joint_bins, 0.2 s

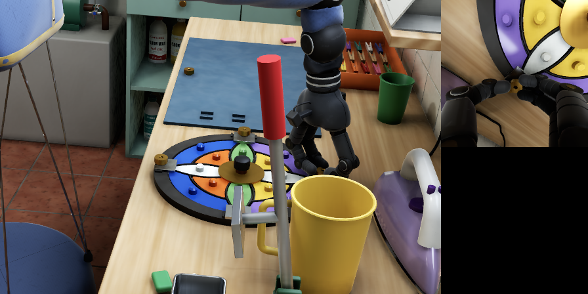R joints 101 46 -108 88 -75 3 -5, 881 -378 866, 13 1 -99, -73 68 -9, 12, tips 0 -18 158, 15 16 158, -15 16 160. Torso joints 612. Base. Camera 870 -1579 1522, -14 88 -46, 98 19 7

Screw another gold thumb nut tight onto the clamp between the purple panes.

123 128 135 126 123 127 202 0 128 128 128 128 128 128 128 128 128 129 128 128 128
